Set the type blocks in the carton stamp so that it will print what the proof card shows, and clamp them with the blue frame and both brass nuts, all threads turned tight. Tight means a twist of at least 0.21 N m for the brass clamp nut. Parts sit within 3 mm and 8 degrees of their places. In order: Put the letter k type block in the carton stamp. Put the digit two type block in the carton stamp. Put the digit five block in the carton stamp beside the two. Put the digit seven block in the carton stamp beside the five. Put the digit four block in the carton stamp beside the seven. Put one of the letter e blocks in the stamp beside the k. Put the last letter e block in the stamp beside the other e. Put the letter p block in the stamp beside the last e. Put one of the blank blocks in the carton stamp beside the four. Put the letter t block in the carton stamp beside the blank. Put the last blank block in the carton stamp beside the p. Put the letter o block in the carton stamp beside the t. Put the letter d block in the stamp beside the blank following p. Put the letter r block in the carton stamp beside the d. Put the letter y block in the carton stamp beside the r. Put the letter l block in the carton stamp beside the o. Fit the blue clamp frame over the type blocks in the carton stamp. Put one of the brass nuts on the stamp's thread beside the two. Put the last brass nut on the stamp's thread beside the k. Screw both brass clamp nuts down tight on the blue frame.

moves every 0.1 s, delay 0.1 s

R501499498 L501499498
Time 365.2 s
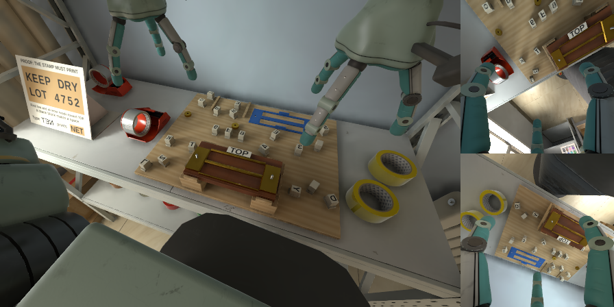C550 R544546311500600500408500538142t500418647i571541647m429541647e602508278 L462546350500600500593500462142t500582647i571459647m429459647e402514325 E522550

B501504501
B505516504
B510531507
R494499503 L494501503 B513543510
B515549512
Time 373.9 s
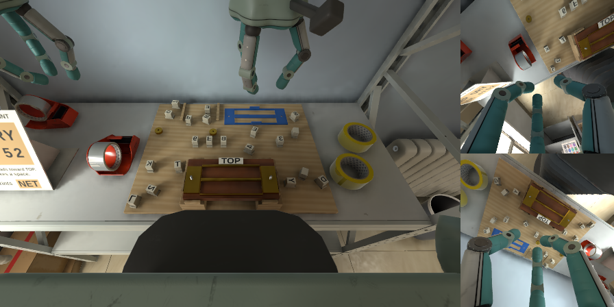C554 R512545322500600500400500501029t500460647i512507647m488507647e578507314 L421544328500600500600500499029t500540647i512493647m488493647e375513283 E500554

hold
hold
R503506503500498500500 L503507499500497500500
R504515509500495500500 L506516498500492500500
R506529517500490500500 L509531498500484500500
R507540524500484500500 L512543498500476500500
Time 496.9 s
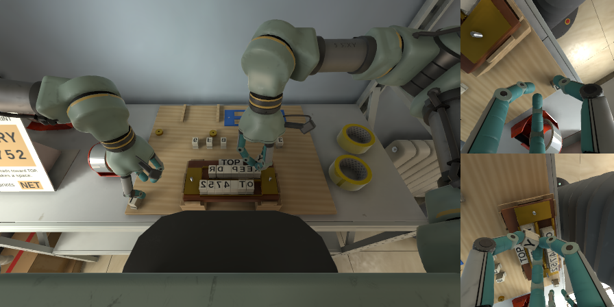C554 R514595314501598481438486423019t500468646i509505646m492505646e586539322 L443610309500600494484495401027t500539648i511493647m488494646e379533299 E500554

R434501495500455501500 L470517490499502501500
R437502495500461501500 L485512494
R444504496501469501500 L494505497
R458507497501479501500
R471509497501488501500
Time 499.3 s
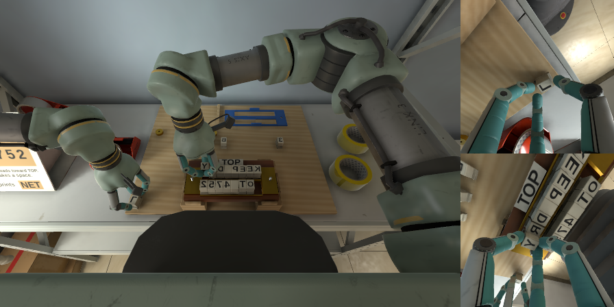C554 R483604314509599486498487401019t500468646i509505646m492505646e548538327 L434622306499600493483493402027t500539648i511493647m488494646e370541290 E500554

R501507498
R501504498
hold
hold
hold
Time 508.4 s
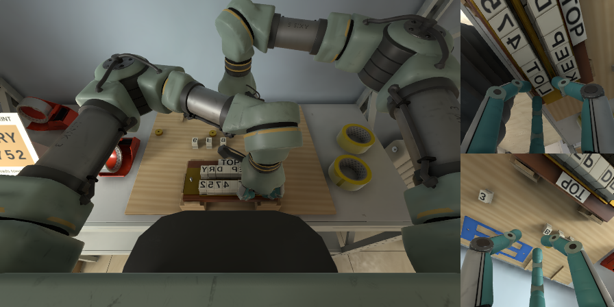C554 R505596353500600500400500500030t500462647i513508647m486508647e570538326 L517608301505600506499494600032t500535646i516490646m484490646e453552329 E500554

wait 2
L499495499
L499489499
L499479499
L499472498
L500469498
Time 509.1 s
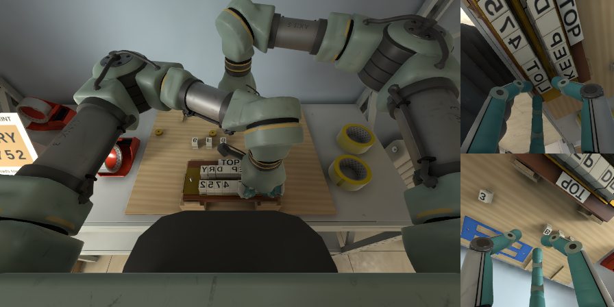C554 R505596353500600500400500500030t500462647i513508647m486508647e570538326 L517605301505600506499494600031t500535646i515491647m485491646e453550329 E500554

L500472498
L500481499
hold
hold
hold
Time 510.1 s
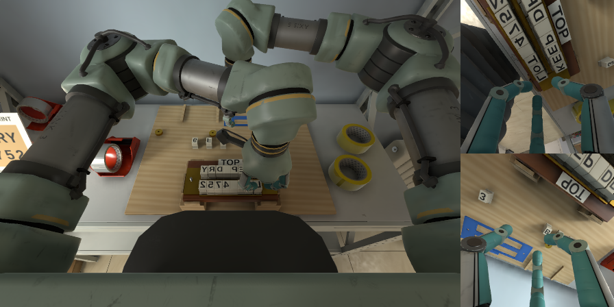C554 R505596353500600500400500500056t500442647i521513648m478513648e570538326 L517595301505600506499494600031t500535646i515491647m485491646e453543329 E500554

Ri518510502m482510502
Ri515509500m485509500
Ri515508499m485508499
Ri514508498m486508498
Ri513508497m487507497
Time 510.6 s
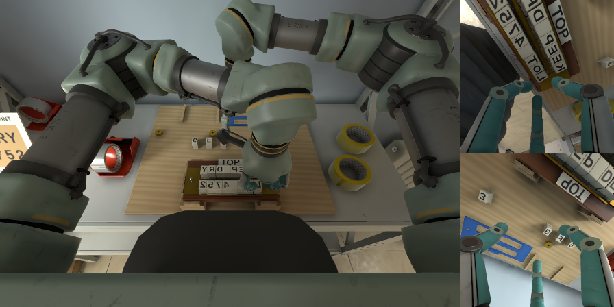C554 R505596353500600500400500500095t500439647i545526651m455526651e570538326 L517595301505600506499494600031t500535646i515491647m485491646e453543329 E500554

Ri513508496m488507496
Ri509505497
Rm495503498
hold
hold
R504502505500500499500 L493500504t500493500i509495500m491495500
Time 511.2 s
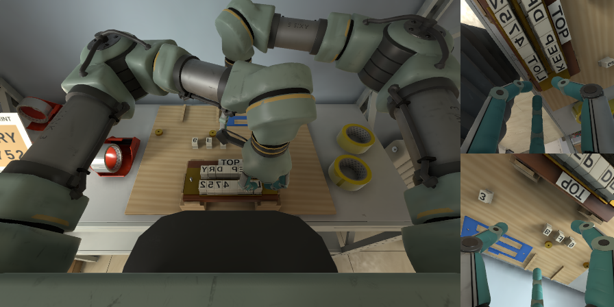C554 R505596353500600500400500500116t500438647i559534647m441534647e570538326 L517595301505600506499494600031t500535646i515491647m485491646e453543329 E500554

R509505512500500497500 L486502510
R517511523500500495500 L474505519499500500500
R523514532499500493500 L464507527
R529519542499501490500 L455509535
R534522548498501487500 L448511539499501501500
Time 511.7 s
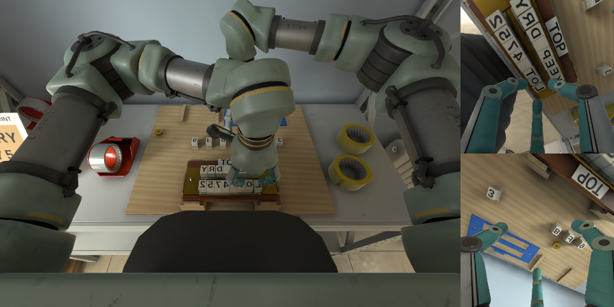C554 R509599360504600499400504500117t500438647i560534647m441534647e569539326 L511597307505600506499495600039t500528646i524486647m477486646e443544329 E500554

R537524551498501485500 L445512542e434508488
R537524551498500485500 L444512543
R535521547499500487500 L445512542499500501500
R531517541500500490500 L447509541
R523516529501500493500 L447510541499500502500
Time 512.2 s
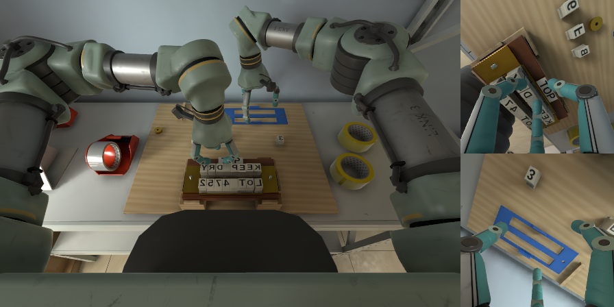C554 R525607380523597495403523500117t500438647i560534647m441534647e555540327 L489600324504600504500496600040t500528646i524486647m476486647e417544325 E500554

R515517517 L447511541499501502500
R508514507 L446512543
L445512543499501502500
L445512543
L445512543
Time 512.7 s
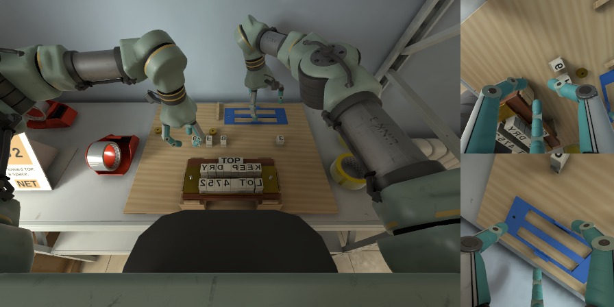C554 R532613389528596495404528500117t500438647i560534647m441534647e544548328 L467605343502600502500498600040t500528646i524486647m476486647e400545317 E500554

R501499497500500499500 L445512543500500501500
L445512543500501501500
L448511541
L454510536500501501500
L466512527500500501500
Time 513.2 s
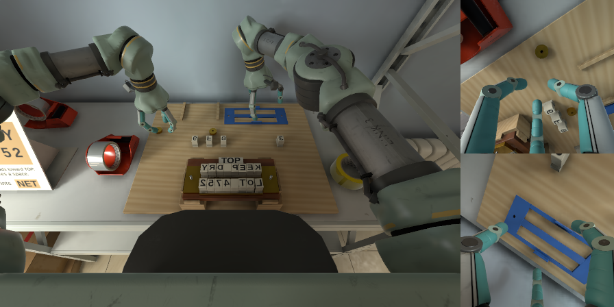C554 R532613390529595495404529500117t500438647i560534647m441534647e543549327 L444611361501600500501500600040t500528646i524486647m476486647e393546312 E500554

L479513516
L491511507
L497506502
R502498495
L501499499500500501500
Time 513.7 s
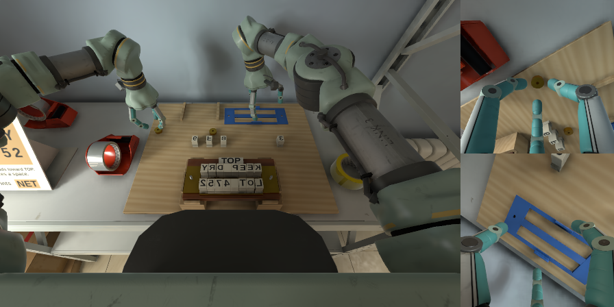C554 R532613389529595495404529500117t500438647i560534647m441534647e543549327 L434616369500600500502500600040t500528646i524486647m476486647e392548312 E500554

hold
hold
R503506496 L502507498
R504514495 L503515498
R504521495 L504522497
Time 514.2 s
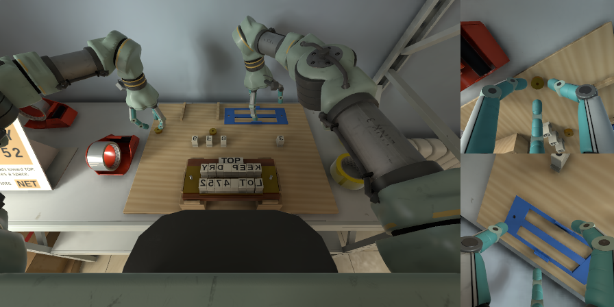C554 R532613389529595495404529500117t500438647i560534647m441534647e543548327 L434616369500600500501500600040t500528646i524486647m476486647e393548312 E500554

R504522495 L503521498501500500500
R502515496 L502515498
R502507496
R501501496
Rm498502500
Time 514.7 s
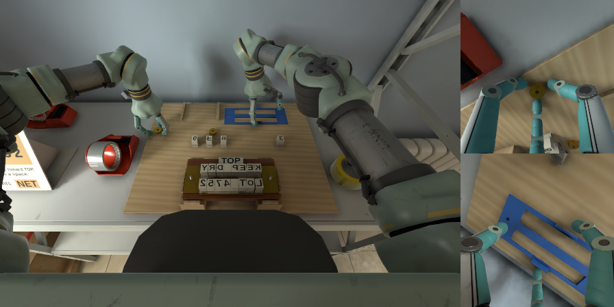C554 R532621389529595495404529501116t500438647i560534647m441534647e544553327 L435624369500600500502500600040t500528646i524486647m476486647e393553313 E500554

Rm497503500
hold
Rm496504500
Rm495505500
Rm495506499 L503499500
Rm494506498
Rm493507497
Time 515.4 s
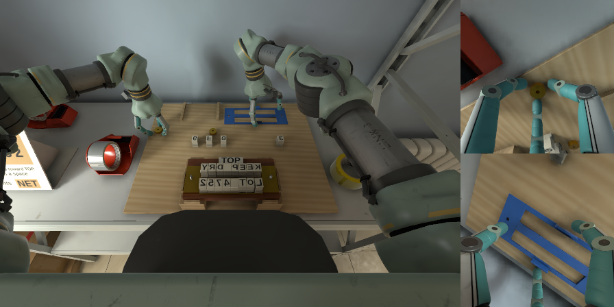C554 R532621389529596496404529501116t500438647i560534647m441534648e544553328 L435624369500600500502500600040t500528646i524486647m476486647e393553313 E500554

Rm492507496
R501501496m492506496 L501499499
Rm494504497
Rm497501499
Ri490494500m503497501
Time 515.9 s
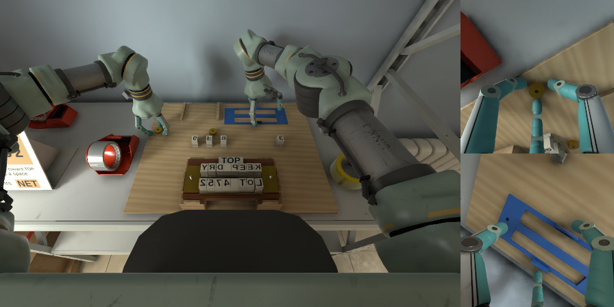C554 R532621389529596496404529501120t500438647i560534647m436538645e544553328 L435624369500600500502500600040t500528646i525486647m476486647e394553313 E500554

Rm516490503 Li499500499
Ri490495500
Ri495497500m515491502
Ri493497500
Ri491496500m507496501 Li500500501
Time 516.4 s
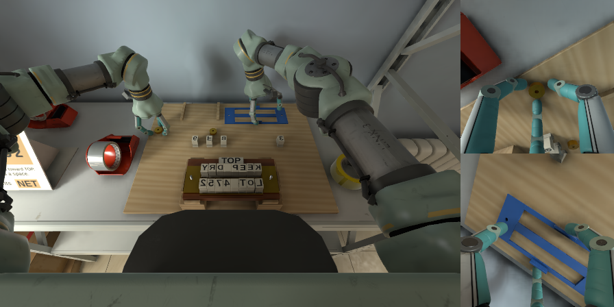C554 R532621389529596496404529500105t500438647i551529647m447530647e544553327 L435624369500600500502500600040t500528646i524486646m476486646e394553313 E500554

Ri490496500
Ri489496500
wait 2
R503492496i491498500 Lt500496500i496503500m504502500
R502484495i491499500
R500474490i492500500 Lt500496500i495503500m504502500
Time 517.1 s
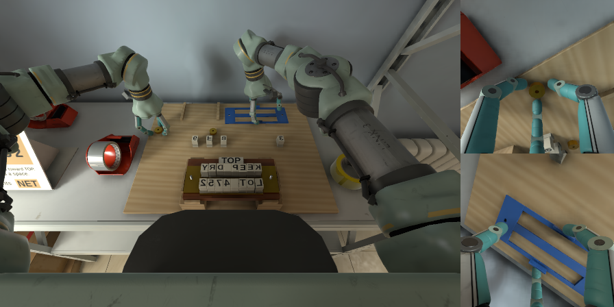C554 R532621389529596495404529500103t500438647i548527647m446529647e544553328 L435624369500600500501500600039t500528646i524486647m476486646e394553313 E500554

R497468482i494501499m508498500 Lt500496500i495503499m504502500
R493468469i495502499 Lt500496500m503502500
R490472457 Lt500493497i489506495m509505496
R486477448 L501492498t500483493i478513488m521512488
R485480443500501501500 L501483498t500479489i472516482m527516482
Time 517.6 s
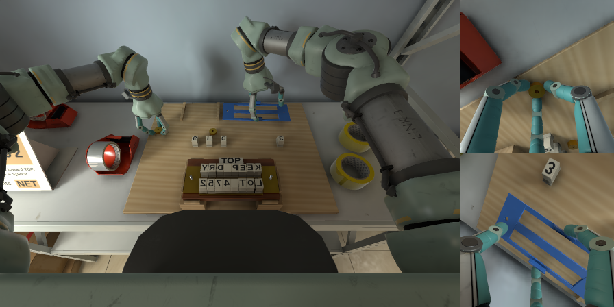C554 R530610381530595496405530500103t500438647i548530646m446528647e555542328 L435624369500600500502500600025t500521646i518489646m482490646e393553313 E500554

R483481440 L504472491500504500500t500486494i482511490m518510490
R483482439 L508465482500508500500t500489495i485509493m514508493
R483482439 L515460467500515500500i486508493
R483483439 L521459455500520500500m513508493
R483483440500501501500 L525460445500525500500
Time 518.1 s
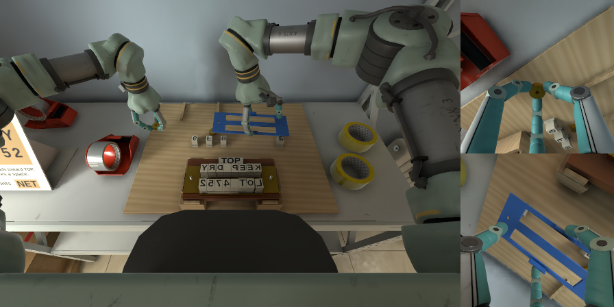C554 R523603358529596496404529501104t500438647i549530646m447528647e566534326 L437614364500600500509500600021t500519645i517491646m484491645e391547311 E500554

R483483440 L526461442500526500500i484509491m514509492
R483483440 L526463445500525500500t500488494i483510490m516509491
R483483440 L524466449499521500500
R483484440e489501502 L519472459499515500500i483509491m515509492
R484485442500501500500e485504503 L515479468499510500500
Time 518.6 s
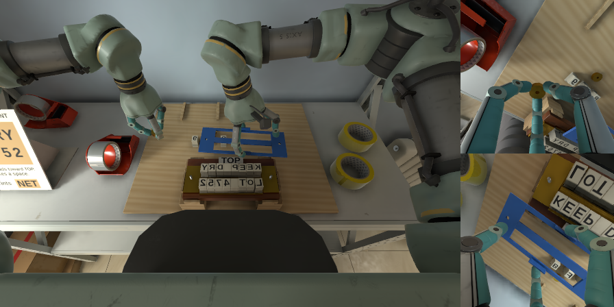C554 R515596333529596497404529502104t500438647i549530646m447527647e567531325 L447599343500600501543499590021t500519645i516491645m484491645e386538307 E500554

R485490446 L509487480
R487497452 L505493490
R490506464
R494512476
R498511488
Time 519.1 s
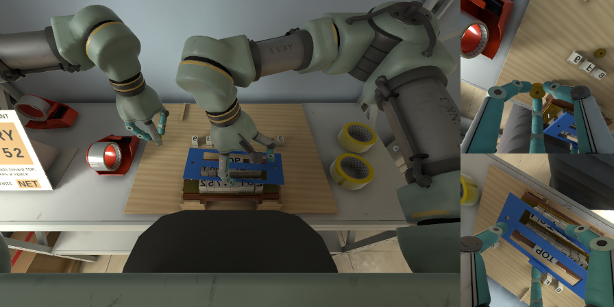C554 R508594312529596497404529503104t500438647i549530646m447527647e560534327 L450594334500600501550500586021t500519645i516490645m484491645e386535306 E500554

hold
hold
R501499498 Li484510491
hold
hold
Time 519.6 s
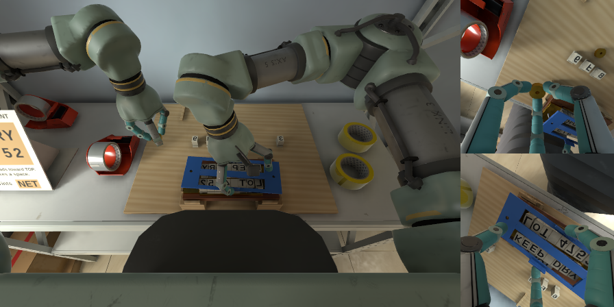C554 R508597310529596496404529503104t500438647i549530646m447527647e559537327 L451594334500600500550500586021t500519645i516490645m484491645e386535306 E500554

hold
R501499499
R502499499
hold
hold
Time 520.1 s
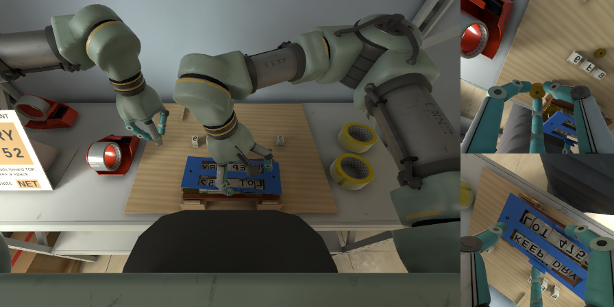C554 R508597309529596496404529503104t500438647i549530646m447527647e559537327 L451594334500600500550500586021t500519645i516491645m484491645e386535306 E500554

R502499499
hold
hold
R501498499
R500498499500499500500
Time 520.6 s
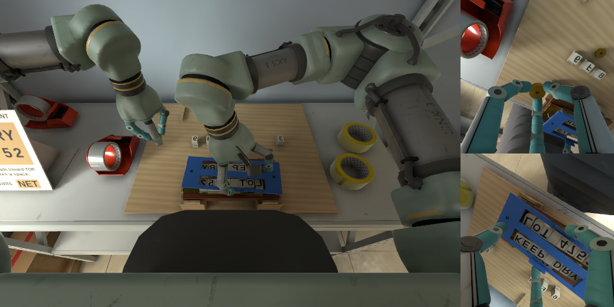C554 R508598310529596496404529503104t500438647i549530646m447527647e559537327 L451594334500600500550500586021t500519645i516491645m484491645e386535306 E500554

R498498501499495499500
R497498502499493498500
R497498502
hold
R501498499500499500500
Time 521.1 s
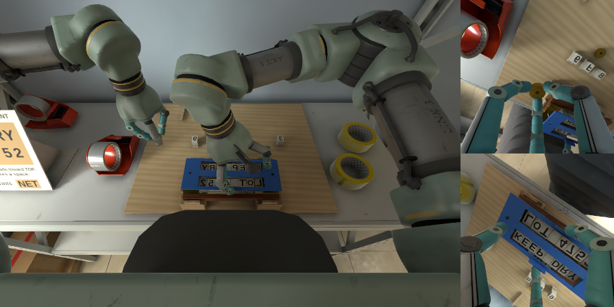C554 R507597310531595497405530497104t500438647i549530646m447528647e557536327 L451594334500600500550500586021t500519645i516491645m484491645e386535306 E500554

Li484511491
hold
R501499499
R501501499
R501504500
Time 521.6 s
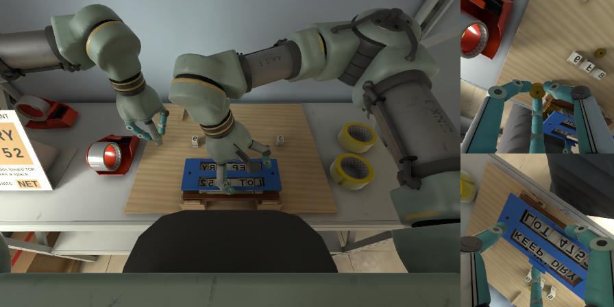C554 R507597310531595497405531496104t500438647i549530646m447527647e557536327 L451594334500600500550500586021t500519645i517491645m484491645e386535306 E500554

R501506499
R501506499
R501504499
hold
hold
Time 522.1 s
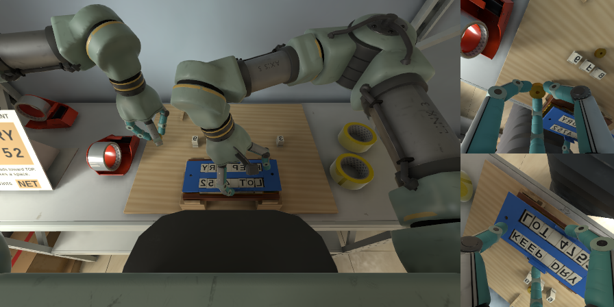C554 R507600311531595497405531496104t500438647i549530646m447527647e557537327 L451594334500600500550500586021t500520645i517491645m484491645e386535306 E500554

hold
R501502498
R501506498500500501500
R501509498
R501510499
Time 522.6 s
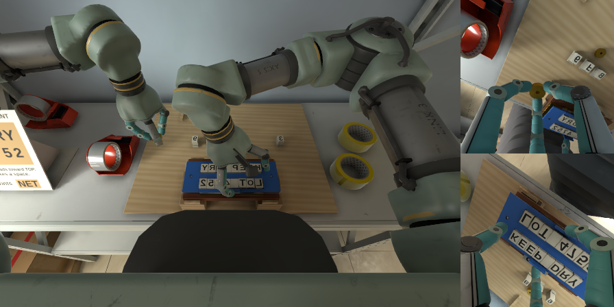C554 R507601311530595497405530496104t500438647i549530646m447527647e557538328 L451594334500600500550500586021t500520645i517491645m484491645e386535306 E500554

R501507499
hold
hold
hold
Ri511506500m491505500
Ri514508498m490506499
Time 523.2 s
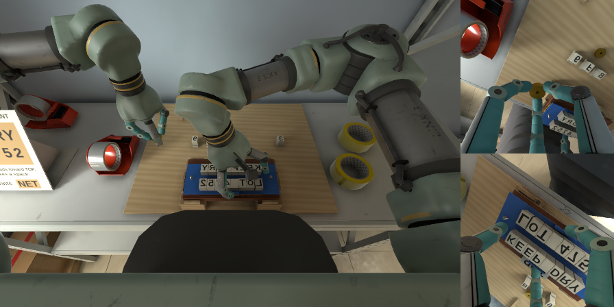C554 R507604311530595497405530496104t500438647i549530646m447527647e557541328 L451594334500600500550500586021t500520645i517491645m484491645e386535306 E500554

Ri516509497m489507499
Ri508505499m488508498
Ri500500501m491506498
Ri496498502m496504499
Rm505499501
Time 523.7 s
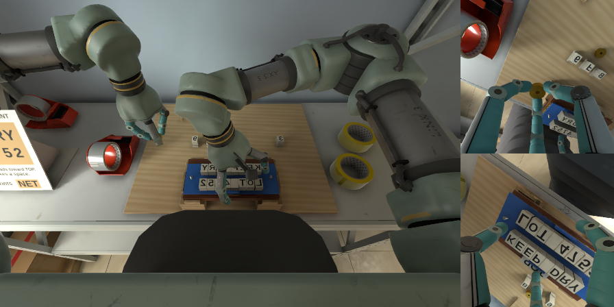C554 R507604311530595497405530496126t500438647i563538645m432536645e557541328 L451594335500600500550500586021t500520645i517491645m484491645e386535306 E500554

Ri497498501m512494502
Rm512494502
hold
Rm506497501
Rm504498501
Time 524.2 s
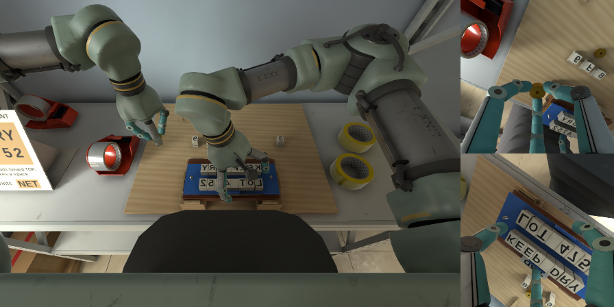C554 R507604311530595497405530496115t500438647i559536646m442530647e557541328 L451594334500600500550500586021t500520645i517491645m484491645e386535306 E500554

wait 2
R501491498
R501481500499499500500
R498469507500496501500
R495464514500494502500 Lt500487494i483510490m514510492
R495471513500494502500i500499500
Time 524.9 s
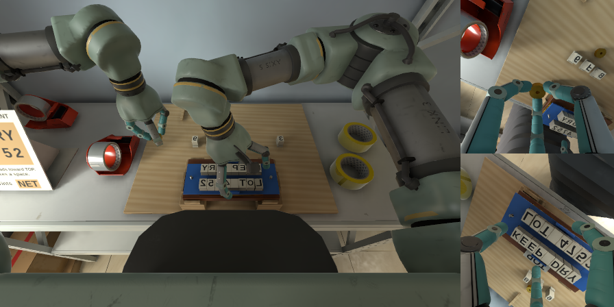C554 R506598312530596498405529494113t500438647i559536646m445529648e557537327 L451594334500600500550500586021t500520645i517491645m484491645e386535306 E500554

hold
Ri501499500
Ri501499500
hold
hold
R498501507500498501500t500506500i492495500m505499499
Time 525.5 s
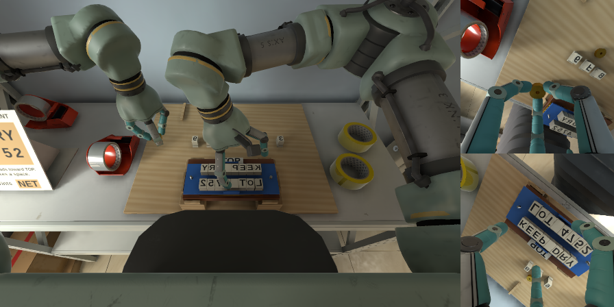C554 R505592315528596499405528490113t500438647i560535646m445529648e558531326 L451594334500600500550500586021t500520645i516491645m484492645e386535306 E500554

R495503515500496502500t500510500i489493500m509498499
R491506526500493503500i489494500m509497499
R488508532500490504500i489494500m510495499
R487509536500487505500t500503500i489494500m510494500
R486509538500485505500t500503500i489494500m510494500 Lm515508492
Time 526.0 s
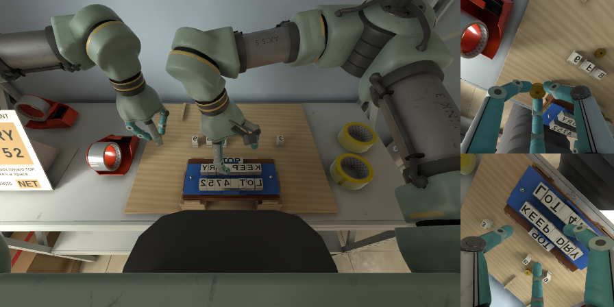C554 R502595324525597500405525481089t500448647i547527646m456525646e557531326 L451594335500600500550500586021t500520645i516491645m484492645e386535306 E500554

R486509538500484506500t500505500i490494500m511494500
R486509538500483506500t500507500i490494500m510494500 L502498497
R486509538499482507500t500511500i490494500m510494500 L507499493
R487509538499481507500t500512500i490494500m509495500 L514501487
R487509538498481507500t500512500i491495500m504498500 L524504478500501500500
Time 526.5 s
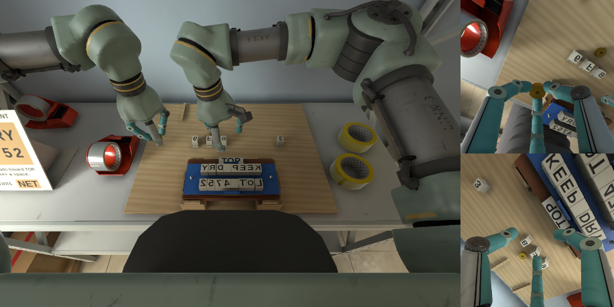C554 R495599340516599504410517459059t500458647i532518646m470517647e555533327 L451594333500600500550500587021t500519645i516491645m484491645e386535306 E500554

R487510538498481507500t500512500i496498500m504498500 L532505471
R486509538498481507500t500506500i497498500 L540507462
R486509538498482506500t500501500i499499500m501499500 L545508457
R486509538498483506500t500506498i491494497m509495497 L545508457
R487510537498484505500t500502500i499500500m501500500 L540508461
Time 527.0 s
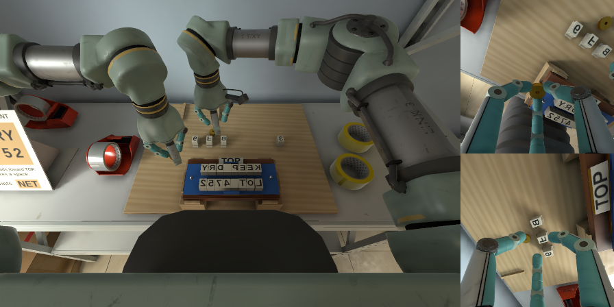C554 R489603357506600503424507436043t500469647i525514646m475514647e551537327 L466597320500600501551500586021t500519645i516491645m484491645e395537313 E500554

R489517530498486505500t500507498i494497498m507496498 L529511472
R493524520498488504500t500499500i503502501m497502501 L518513482
R497528510499491503500t500499500 L508510492
R499527503499494502500m496502501 L503505496
R500518500t500499501i502501501
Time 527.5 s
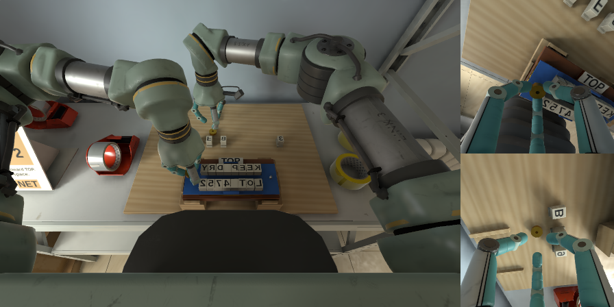C554 R485612367500600500436500423037t500473646i523513646m478513646e543545327 L475602311500600500551500586021t500519645i516491645m484491645e406541320 E500554

hold
hold
hold
hold
R502507498 L500502499
R502515498 L499504499
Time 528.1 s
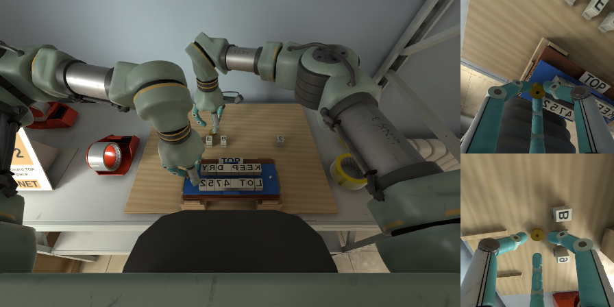C554 R485616367500600500438500422039t500472647i524514647m476514646e543548328 L475602311500600500551500586021t500519645i516491645m484491645e406542320 E500554

R502522498 L499507499
R502522499 L500507499
R501516498 L501505499
hold
L501500499
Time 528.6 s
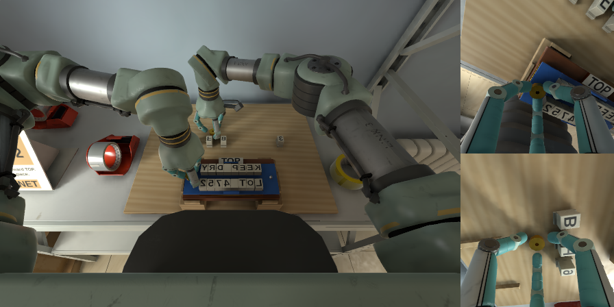C554 R485624367500600499438499422039t500472647i524514647m476514646e543553327 L474605311500600500551500586021t500519645i516491645m484491645e405544320 E500554

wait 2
Lt500493497i492506496m508505497
Lt500499500i499500500m501500500
L501497500t500501500i501499500m499499500
L501493500t500501500
L501490499
L501487499
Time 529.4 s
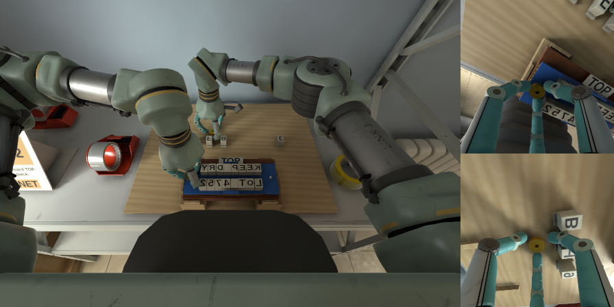C554 R485624367500600500438500422040t500472647i524514647m476514646e543553328 L474605311500600500551500586025t500521646i518489646m482490646e405543320 E500554

L501488499t500499500
Lt500501500i501500500m499500500
Li502499501m498499501
Rt500500499 Lt500502501
Lt500502501i502499501m498499501
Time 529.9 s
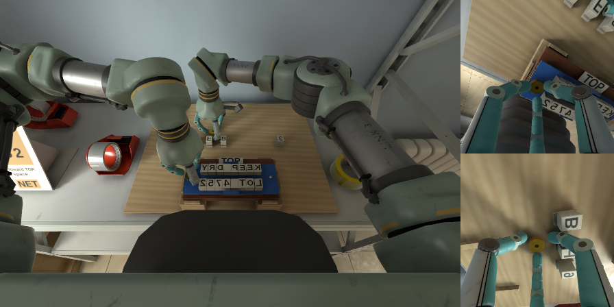C554 R485624367500600500438500422040t500472647i524514647m476514646e543553328 L474601311500600500551500586027t500522646i518489646m482490646e405541320 E500554

hold
Rt500503500i497498500m503498500 Lm499499500
Ri496498500
Rt500503501m504498500
Rt500504501i495497500m504498501
Rt500504500i496497500m503498500
Rt500505499i494496498m506497498
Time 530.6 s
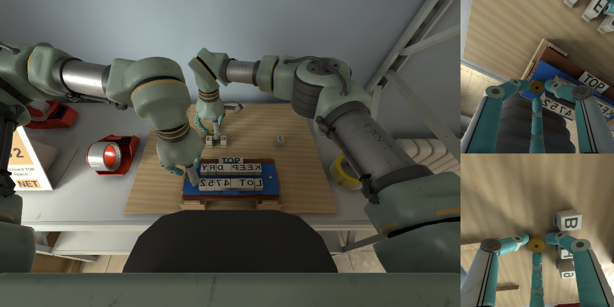C554 R485624367500600500438499422032t500475647i521512647m480512646e543553328 L474601311500600500551500586030t500523646i520489646m480488646e405541320 E500554

Rt500517492i480489489m520489489
Rt500522489i474485483m527485483
R501499499t500515493i482490490m518490490
Rt500508497i489494495m511493495
hold
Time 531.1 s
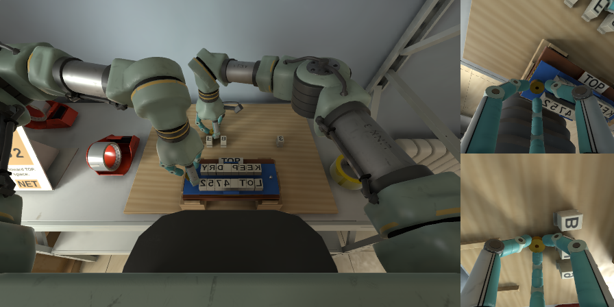C554 R485625367500600500438500422021t500481645i516509645m484509645e543553327 L474601311500600500551500586030t500523646i520489646m480488646e405541320 E500554

hold
R501497499t500507497i490495495m510494495
R502490499500499500500i491495496m509495495
R502481498500498500500m510495495
R505467493500494500500m510494495
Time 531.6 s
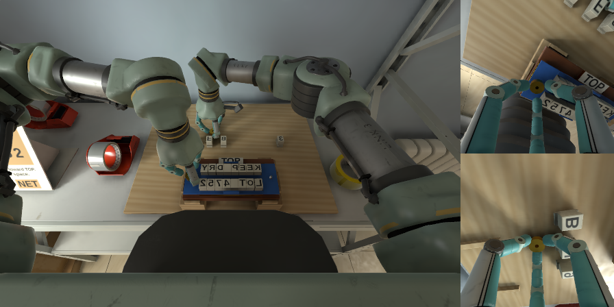C554 R485624367500600500438499422022t500480646i516509645m484509646e543553327 L474601311500600500551500586030t500523646i520489646m480488646e405541320 E500554

R510457487501489500500t500508497i490494495m511494495
R520455474500482500500i489494495
R529459461500476500500m512493494 L501499498
R537467450499471500500t500509496i488493494
R542474445500467500500
